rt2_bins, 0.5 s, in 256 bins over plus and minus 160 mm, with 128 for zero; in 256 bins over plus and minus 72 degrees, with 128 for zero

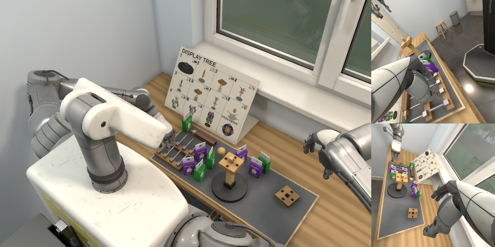R 569 -242 352, 0 0 -100, 64 77 0, 81, tips 11 2 134, 26 100 135, 7 100 135, -11 44 71. L 488 319 95, 1 0 -100, -2 100 0, 9, tips 16 -32 134, 17 -69 136, 7 -47 81, -11 -44 72. Base. Camera -141 -380 1192, 51 47 -72, 63 -77 -5

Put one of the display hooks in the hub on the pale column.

0 128 128 128 128 128 128 54 128 128 128 128 128 128 128 128 128 128 128 128 127 129 116 128 128 127 230 128 128 128 128 128 128 128 128 128 128 128 128 128 128 128
